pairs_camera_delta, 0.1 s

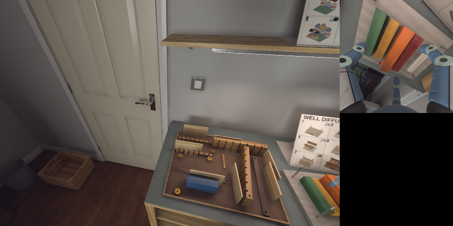R 747 305 559, -3 80 60, 99 10 -8, 120, tips 0 -75 144, 56 32 147, -56 32 148. Base. Camera 1573, 0 -80 -60

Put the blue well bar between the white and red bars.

position x=-12 y=-13 z=-10 rotation rx=+0.0 ry=-1.2 rz=-0.9 grip=+15 thumb thumb_x=+0 thumb_y=-10 thumb_z=-4 index index_x=+7 index_y=+4 index_z=-2 middle middle_x=-7 middle_y=+5 middle_z=-2
